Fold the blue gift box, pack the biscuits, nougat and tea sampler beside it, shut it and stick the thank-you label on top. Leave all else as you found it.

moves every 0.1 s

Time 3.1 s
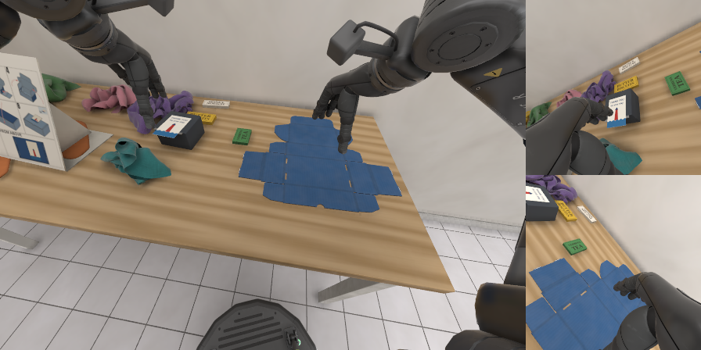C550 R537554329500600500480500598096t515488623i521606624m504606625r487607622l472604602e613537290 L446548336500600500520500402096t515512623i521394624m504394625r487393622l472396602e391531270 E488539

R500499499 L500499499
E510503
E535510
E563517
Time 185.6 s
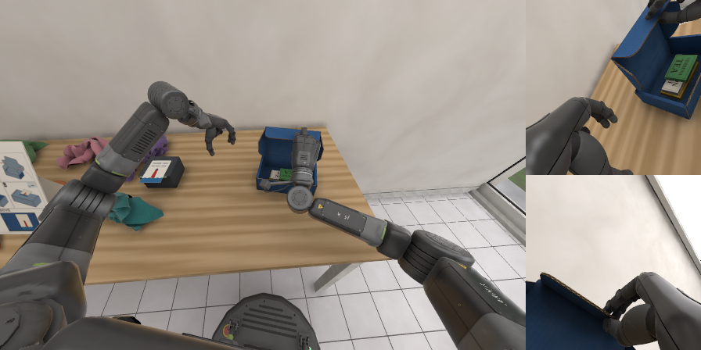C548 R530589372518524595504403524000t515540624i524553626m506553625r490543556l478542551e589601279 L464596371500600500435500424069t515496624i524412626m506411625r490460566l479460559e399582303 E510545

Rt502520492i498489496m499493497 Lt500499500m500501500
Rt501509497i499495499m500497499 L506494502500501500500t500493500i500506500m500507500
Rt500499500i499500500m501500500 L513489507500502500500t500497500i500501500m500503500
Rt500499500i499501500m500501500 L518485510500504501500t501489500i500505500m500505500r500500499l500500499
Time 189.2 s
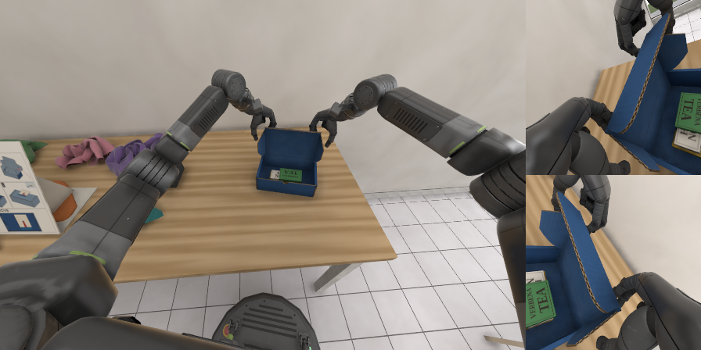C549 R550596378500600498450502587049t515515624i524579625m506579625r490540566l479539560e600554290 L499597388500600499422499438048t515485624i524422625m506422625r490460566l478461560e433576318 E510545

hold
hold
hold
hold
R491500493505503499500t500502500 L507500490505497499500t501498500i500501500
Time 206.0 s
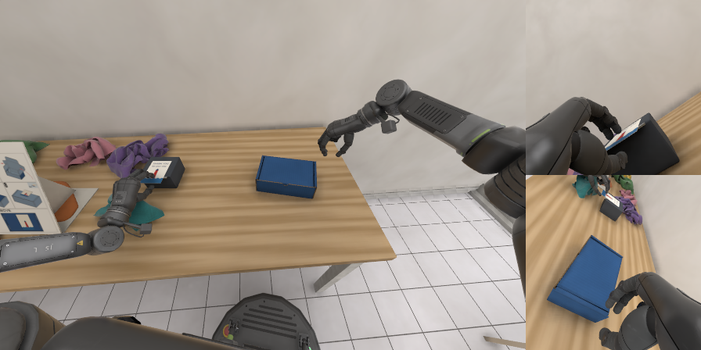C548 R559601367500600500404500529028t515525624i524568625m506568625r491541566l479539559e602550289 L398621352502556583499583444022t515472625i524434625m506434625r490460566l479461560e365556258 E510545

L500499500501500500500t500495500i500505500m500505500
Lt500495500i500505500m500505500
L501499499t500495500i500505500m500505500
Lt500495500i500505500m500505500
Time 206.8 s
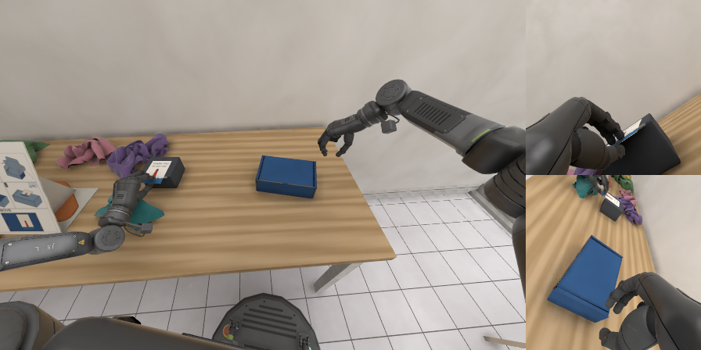C548 R559601367500600500404500529028t515525624i524568625m506568625r491541566l479539559e602550289 L398621353502555583499583445004t515462626i524444626m506442626r490460566l479461560e365556259 E510545

Lt501492497i499504498m500507498r500500498l500500498
L501499500m500506498r500500497l501500497
L501492499r500500497
L501482498t500493497r500500497l501499498
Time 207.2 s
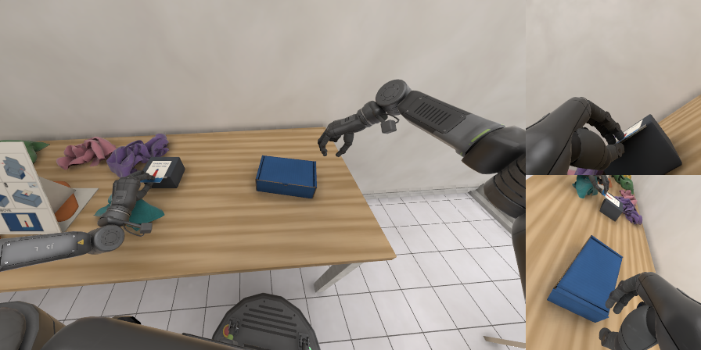C548 R559601367500600500404500529028t515525624i524568625m506568625r491541566l479539559e602550289 L398619353502555583499583445000t515459624i524445626m507445626r490460563l479461557e364556258 E510545

L501473496t500492497i499505498m499506497l500499498
L501469494t501492497i499505498m499506498r500500497l500500498
Re500499500 L501469491t501491497i499505498l500500498e498489475
R501499499 L501471491t501490497i499506498m500506498r500499498l500499498
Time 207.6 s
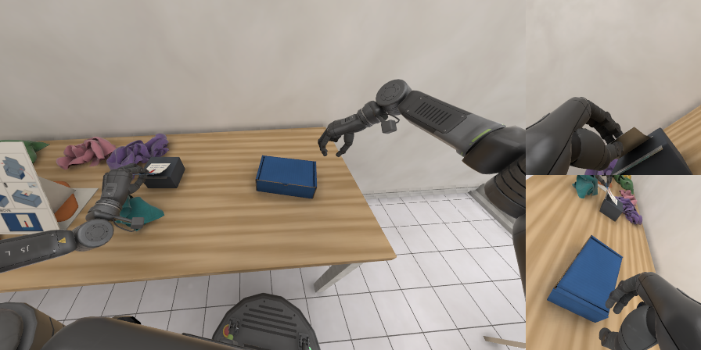C548 R559601367500600500404500529028t515525624i524568625m506568625r491541566l479539559e602550289 L398608351502555583499583445000t515458623i524446625m506447625r490460560l479460555e363553248 E510545

L500473490502500500500t501489496i498506498m500506497r500499498l500499498
L500473489503500500500t501488496r500499498l500499498
L500473487503500500500
L501474487503500500500i499507498m499506497r500499498l500499498
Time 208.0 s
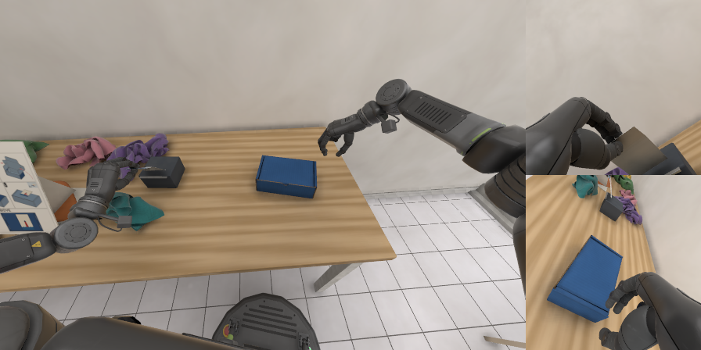C548 R559601367500600500404500529028t515525624i524568625m506568625r491541566l479539559e602550289 L398598346502553585499585447000t515458624i523446625m507447625r490459558l478459552e363549238 E510545

L501480490503500500500
hold
Lr499499499
hold
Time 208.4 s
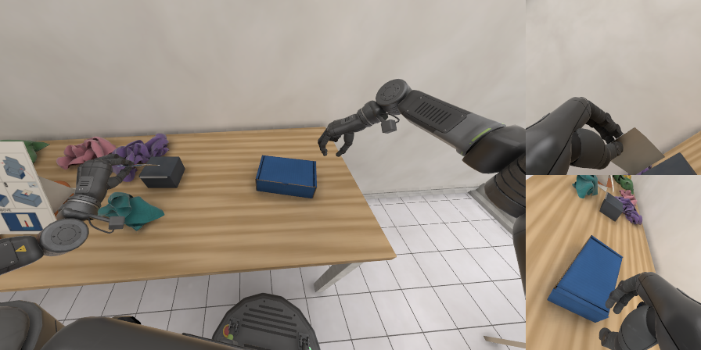C548 R559601367500600500404500529028t515525624i524568625m506568625r491541566l479539559e602550289 L397593344502551586499586449000t515458624i524447626m506447625r490458556l478458551e363547234 E510545

hold
L519498504500503500500
L537497508500506500500
L547496511499507500500
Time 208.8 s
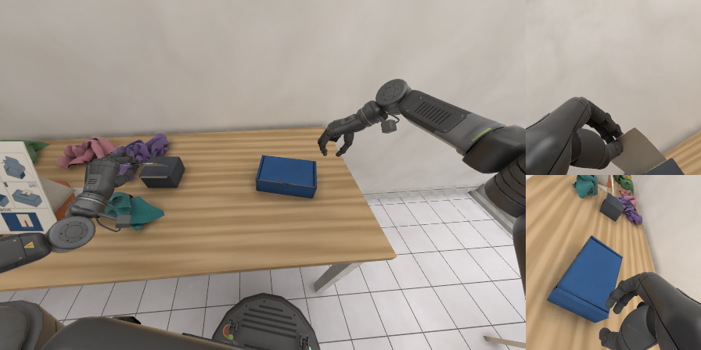C548 R559601367500600500404500529028t515525624i524568625m506568625r491541566l479539559e602550289 L405593346505551586497586449000t515458624i524447626m506447625r490458556l478458551e363549238 E510545

L547497511499507500500
L547497511499507500500
L547497511499507500500
L546496511500507501500
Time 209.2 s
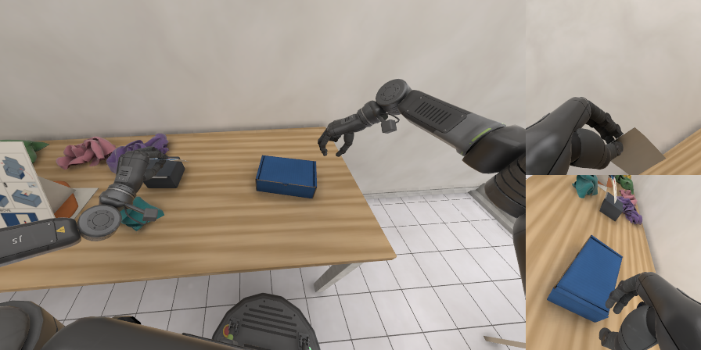C548 R559601367500600500404500529028t515525624i524568625m506568625r491541566l479539559e602550289 L424592351513553584492585448000t515458624i524447626m506447625r490458556l478458551e363552251 E510545

L547496510500508500500
L547496510499508500500
L546496510499507500500
L546496511500507500500
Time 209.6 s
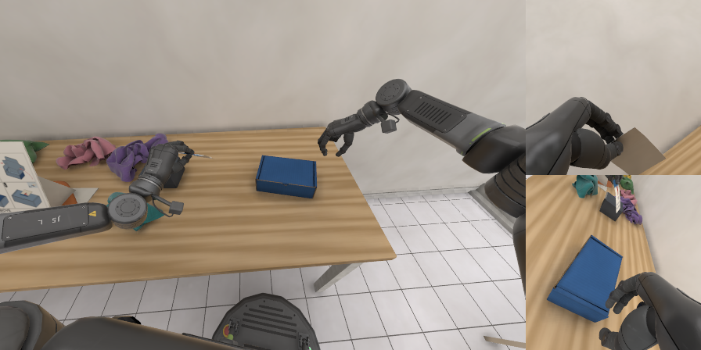C548 R559601367500600500404500529028t515525624i524568625m506568625r491541566l479539559e602550289 L443591355522554581486584448000t515458624i524447626m506447625r490458556l478458551e366557266 E510545

L546497510500507500500e516506541
L547498509500506500500e519506542
L547498507e523508543
L547502504e528512544
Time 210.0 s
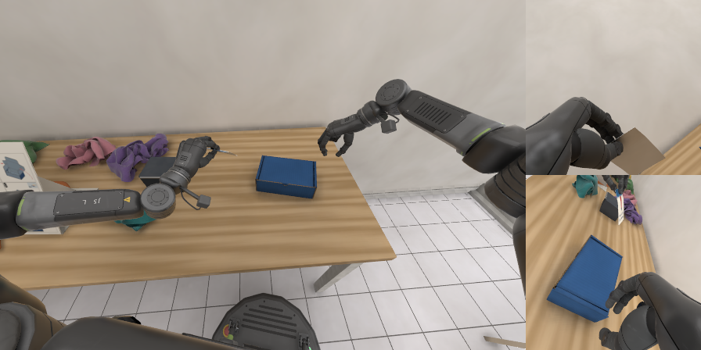C548 R559601367500600500404500529028t515525624i524568625m506568625r491541566l479539559e602550289 L463591359529554579482584449000t515458624i524447626m506447625r490458556l478458551e374560283 E510545

L548503502500498500500e534514546
L549504501501497500500e541516546
L549504501501496500500e545516543
L548504501501496500500e548516539
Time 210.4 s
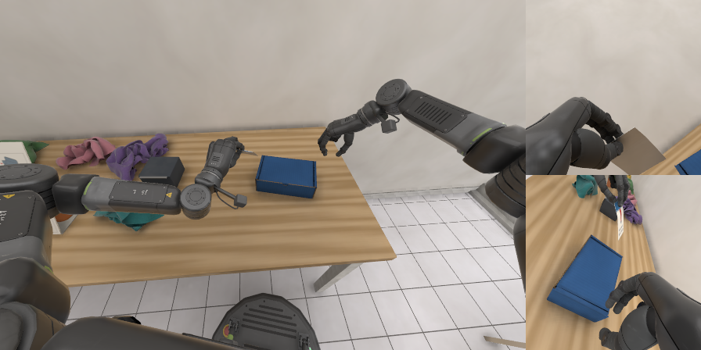C548 R559601367500600500404500529028t515525624i524568625m506568625r491541566l479539559e602550289 L482593360526553581484585449000t515458624i524447626m506447625r490458556l478458551e390566301 E510545

L548504501501496500500e550517534
L548504501501496500500e551517529
L549504501501496500500e554516525
L548504501501496500500i498507497e553515520
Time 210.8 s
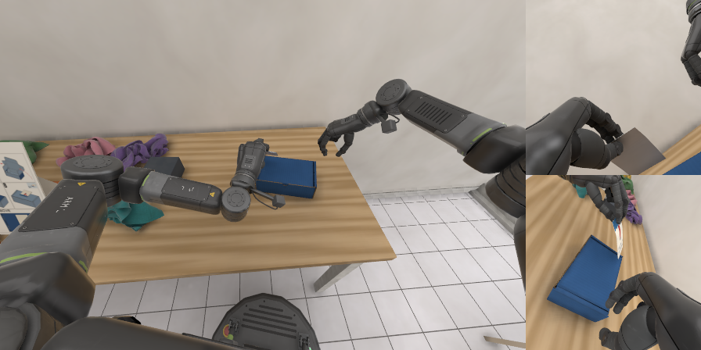C548 R559601367500600500404500529028t515525624i524568625m506568625r491541566l479539559e602550289 L502595361521552583487585449000t515458624i524447626m506447625r490458556l478458551e411573313 E510545

R498499499 L547504501501496500500e553514515
R490501502 L547505501501497500500e553513511
R481504504 L545506500501497500500e551513507
R477505505 L530515498e537514501
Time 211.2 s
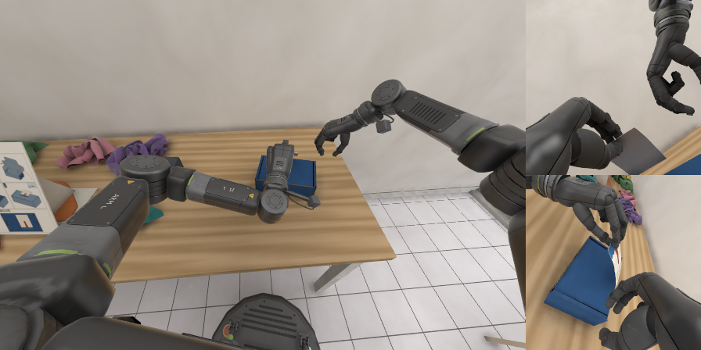C549 R555602368500600500404500529028t515525624i524568625m506568625r491541566l479539559e599550290 L521597362517551584490586450000t515458624i523447625m506447625r490458556l478458551e433579318 E510545

R476505506 L515523494500499500500e521516496
R475504506 L503523490e508515495
R475505506 L498518487e503512495
R475504506 L496516487e501511495
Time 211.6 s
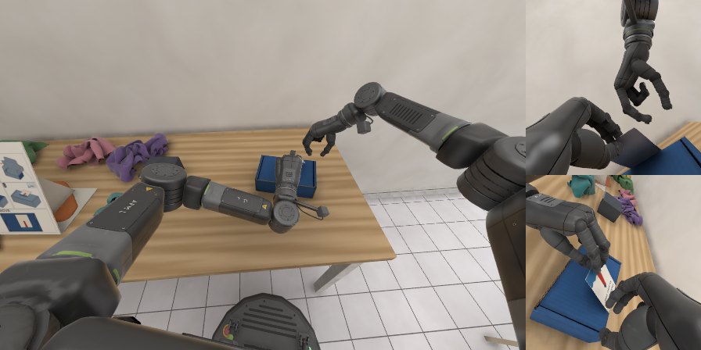C549 R545605371500600499404500529028t515525624i524568625m506568625r491541566l479539559e593551294 L525606359516551584490586450000t515458624i523447625m506447625r490458556l478458551e438584316 E510545

R476504506 L497517488e501510495
R476505506 L498518489e502511495
R478505506 L498518491e503511495
R486503503 L499511494e502507497
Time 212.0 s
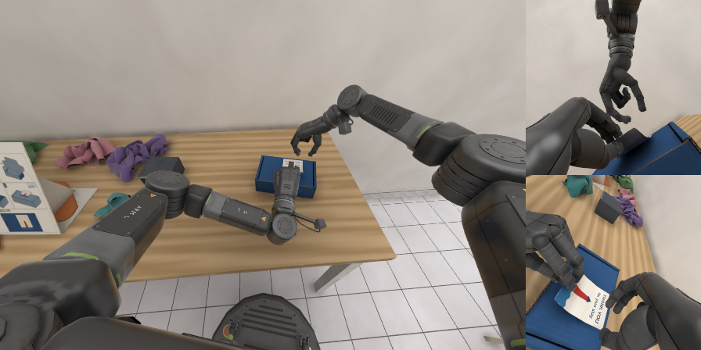C548 R536607374500600500404500529028t515525624i524568625m506568625r491541566l479539559e586553298 L524614355516551584490586450000t515458624i523447625m506447625r490458556l478458551e439589314 E510545

hold
hold
hold
hold
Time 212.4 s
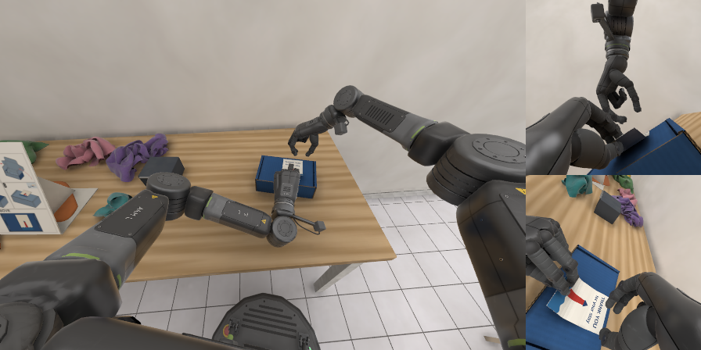C549 R535607374500600500404500529028t515525624i524568625m506568625r491541566l479539559e585553298 L524615354516551584490586450000t515458624i523447625m506447625r490458556l478458551e439590314 E510545

L499499499
R499499499 L498499500
hold
hold
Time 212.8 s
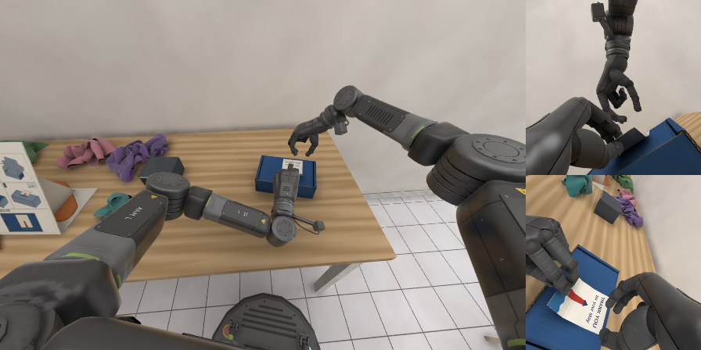C549 R534607374500600500404500529028t515525624i524568625m506568625r491541566l479539559e585553298 L524615354516551584490586450000t515458624i523447625m506447625r490458556l478458551e439589314 E510545

hold
R493507500 L499499499
R487514501
R483519501
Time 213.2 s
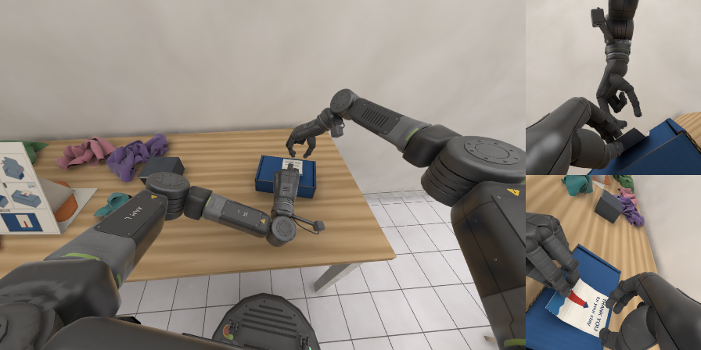C548 R532611375500600500404500529028t515525624i524568625m506568625r491541566l479539559e583555299 L524615354516551584490586450000t515458624i523447625m506447625r490458556l478458551e439589314 E510545

R483517501
R488516500
R493513500
R498511499
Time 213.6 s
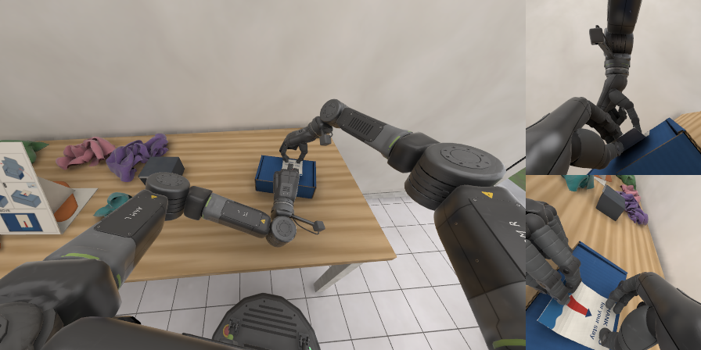C549 R527618375500600500404500529028t515525624i524568625m506568625r491541566l479539559e579559300 L524615354516551584490586450000t515458624i523447625m506447625r490458556l478458551e439589314 E510545

R499509499
hold
R500507498t500503500m500499500
Rt500508499i499498500m500497500r499500498l500500498
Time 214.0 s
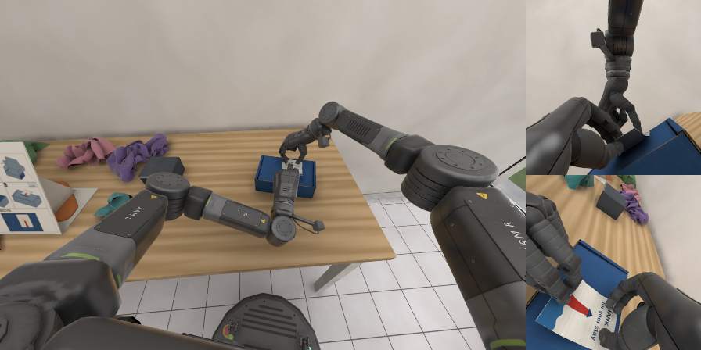C548 R527619376500600500404500529028t515525624i524568625m506568624r491541566l479539559e578560301 L524615355516551584490586450000t515458624i523447625m506447625r490458556l478458551e439590315 E510545

Rt501512497i499496499m500495499r499500497
Rt501513497i499496499l501500497
Rt500509499i500498500m500499500r500500497 Lt501494498i499504498m500503498
Rt500500501m500502501r500500497l501501498 Lt501500500i500501500m500501500
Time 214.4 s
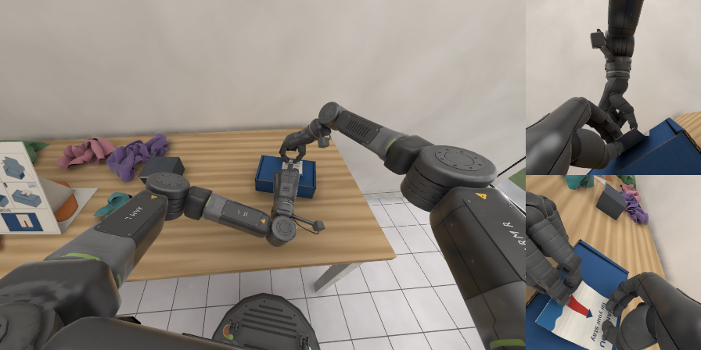C548 R527619376500600500404500529012t516536622i523563624m506562623r490540563l479539556e578560300 L524615354516551584490586450000t515458624i523447625m506447625r490458556l478458551e439590314 E510545

Rt499495501i501502501m500504501l500500498 Lt500501500i500499500m500499500
Rt499494501i501503501m500504501r500501498l500501498 Lt500502500i500498500m500498500
Rt499493501 Lt500502500i500497500m500497500
Ri500504501r500501501l500500501 Lt500503500i500497500m500497500
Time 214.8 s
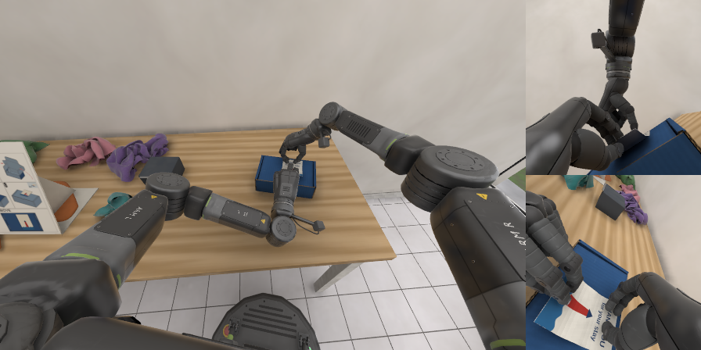C548 R527619376499600500404499529015t516533622i523563624m506564623r490541560l479540554e578560300 L524615354516551584490586450000t515460624i523445625m506445625r490458556l478458551e439590314 E510545

Rt499494502m500503502r500500502 Lt500510500i500492500m500492500r500500503l500501503
Rr500500502l500499502 Lt500512500r500501504
Rt500494502r500500502l501499502 Lt500511500r501503504l501502506
Ri501503501 Lt499507499m500498500r500501505l500501503
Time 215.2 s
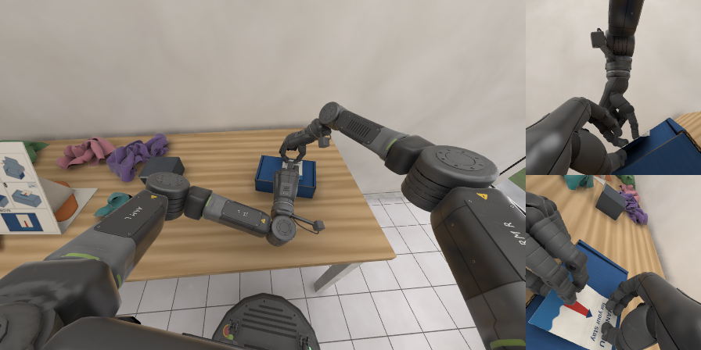C548 R527619376500600500404499529017t516533623i523565624m506564624r490541562l478539556e578560300 L524615355516551584490586450019t515472624i523437625m506437625r490459560l478460555e439590314 E510545

Rr500499502l501500502 Lr500501505l500500503
Rm500504501l500500501 Lr500500504l500500502
Lt499500500
Rr500500501 Lt499499501r500500501
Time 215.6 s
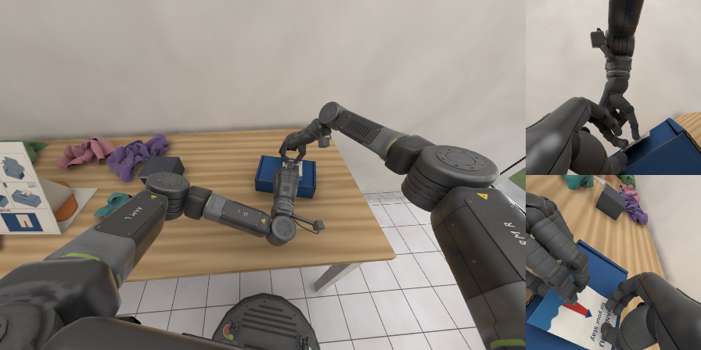C548 R527619376500600500404500529018t516532623i523565624m506565624r490540564l479539558e578560300 L524615355516551584490586450023t515475624i523437625m506436625r490460565l478460558e439589314 E510545

Rl500500501 L499498497t499498501r500500501l501500501
Rt499494501 L499498494t500497501
L499498492
L499499491t499498500l500501501
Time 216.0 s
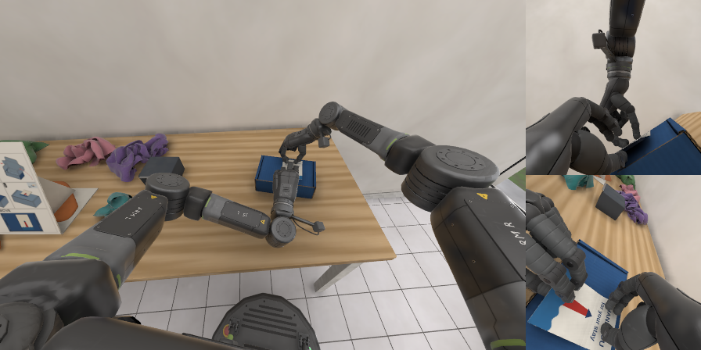C548 R527619376500600500404499529019t516531623i523565624m506566624r490540565l478539559e578560300 L524615353516551584490586450020t515472625i523437625m506436625r490460566l479460559e439590314 E510545

Rt499497501i500501501m500499501 L497498484
L494497473
L495497472t500499500
L497498484
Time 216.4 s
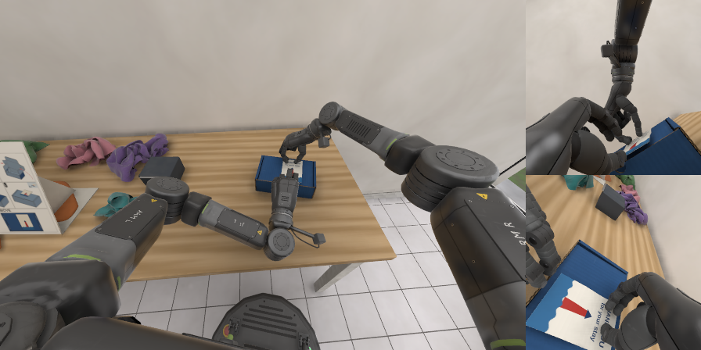C548 R527619376499600500404499529019t516531623i523564625m506565624r490540565l478539559e578560301 L522614344516551584490586450019t515471625i523437625m506436625r490460566l478461560e438592313 E510545

hold
hold
R502506498
hold
L501499500
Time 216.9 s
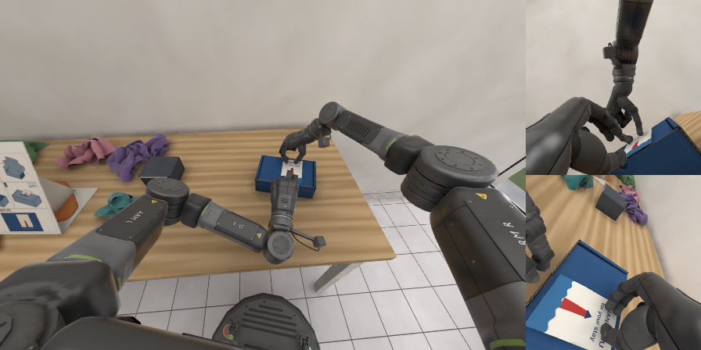C548 R527619376499600500404499529019t516531623i523564625m506565624r490540565l478539559e578560301 L522614344516551584490586450018t515470625i523437625m506436625r490460566l478461560e438593313 E510545

hold
hold
hold
R502499498t499497501m500501501 L482494502498501500500t500505500i501495500m500495500
R501493495t499495501i500504501m500503501r500500501 L464489504495502501500t500510500i501489500m500490500
